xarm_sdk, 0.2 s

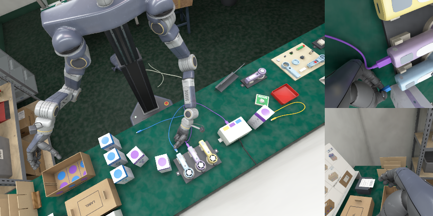R 427 -519 392, 71 -2 -71, -3 -100 0, 93, tips 15 -7 124, 21 101 125, 3 100 125, -13 101 122, -27 98 106. L 529 40 40, 45 -89 -11, -5 -15 99, 0, tips 17 -37 125, 17 -54 126, 5 -43 116, -10 -43 56, -22 -42 50. Base. Camera 766 -14 1111, -44 7 -90, 39 91 -12
right.set_servo_cartesian([426.8, -518.7, 392.0, -179.8, -45.0, -2.1])
right.set_gripper_position(821)
right.move_thumb(15.1, -7.2, 124.1)
right.move_index(21.0, 100.7, 125.2)
right.move_middle(3.5, 100.5, 125.4)
right.move_ring(-12.5, 100.7, 121.6)
right.move_little(-27.3, 98.0, 105.6)
left.set_servo_cartesian([529.2, 40.3, 40.2, 96.3, -6.3, 26.0])
left.set_gripper_position(0)
left.move_thumb(17.0, -36.7, 124.8)
left.move_index(17.2, -54.0, 126.0)
left.move_middle(4.7, -43.3, 115.8)
left.move_ring(-9.8, -42.6, 56.1)
left.move_little(-21.8, -41.8, 50.4)
base.move(0.0, 0.0, 0.0)

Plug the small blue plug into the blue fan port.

right.set_servo_cartesian([426.9, -518.8, 392.0, -179.9, -44.9, -2.0])
right.set_gripper_position(822)
right.move_thumb(15.2, -7.4, 124.1)
right.move_index(20.9, 100.8, 125.2)
right.move_middle(3.5, 100.8, 125.4)
right.move_little(-27.8, 100.7, 104.5)
left.set_servo_cartesian([537.0, 41.4, 39.5, 96.2, -6.3, 26.0])
left.set_gripper_position(2)
left.move_thumb(20.6, -55.2, 117.8)
left.move_index(19.7, -36.0, 118.6)
left.move_middle(4.7, -46.7, 116.3)
left.move_ring(-9.9, -42.1, 55.9)
left.move_little(-21.1, -41.0, 50.8)
